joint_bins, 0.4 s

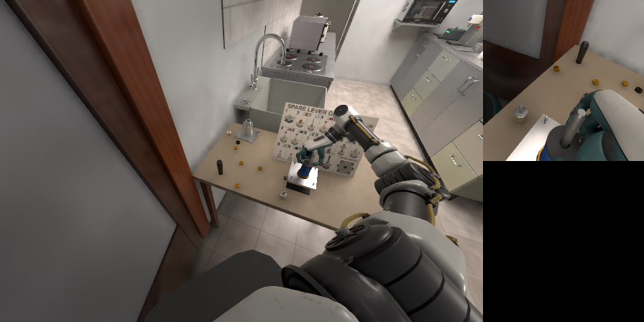R joints 13 69 70 110 -95 -58, 340 -527 138, -28 24 -93, 64 76 1, 23, tips 18 20 107, 16 73 108, 6 45 65, -10 42 58, -22 41 53. Torso joints 333. Base. Head -29 46. Camera 83 -45 672, 58 -33 -75, -48 -88 2

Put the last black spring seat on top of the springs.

128 128 128 128 128 128 79 128 122 129 127 135 128 128 128 127 128 129 127 127 129 127 128 128 128 128 128 128
